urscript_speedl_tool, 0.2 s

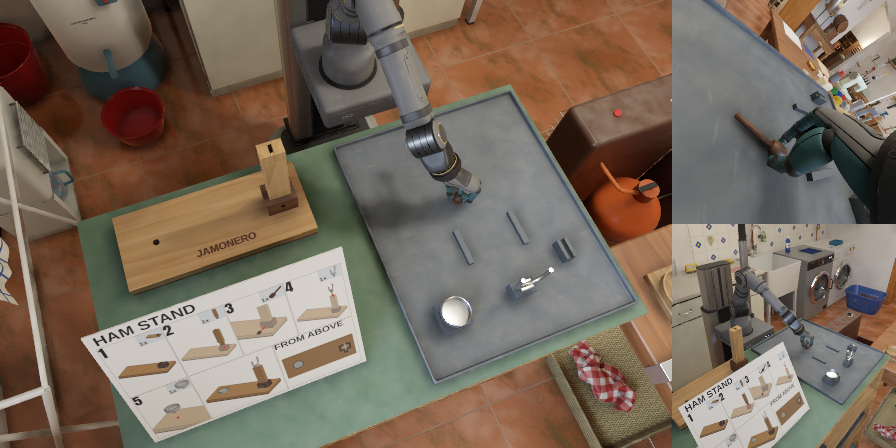R 282 1066 511, -2 100 -5, 95 0 -32, 7, tips 13 25 104, 13 53 105, 6 36 56. Base. Camera 1087, 1 92 39, 100 -1 0

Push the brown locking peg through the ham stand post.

speedl(in_tool([-0.011, -0.014, -0.096, 0.06, -0.02, -0.05]), a=5)
rq_move(255)
set_thumb([0.000, 0.000, 0.000])
set_index([0.000, 0.000, 0.000])
set_middle([0.000, 0.000, -0.007])
set_base([0.000, 0.000, 0.00])
